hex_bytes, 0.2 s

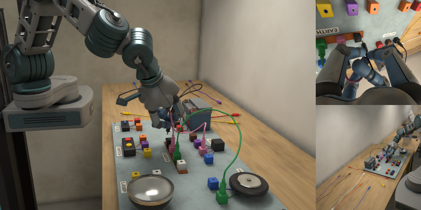R 36 292 753, 31 82 48, 44 -57 69, 0, tips 0 -20 158, 10 0 157, 0 -23 109, -10 0 157. Base. Camera 1247, 0 32 95, 100 -1 0

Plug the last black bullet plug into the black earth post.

8067F68108147627CFFFF800800800800800800800800800800800800800800800
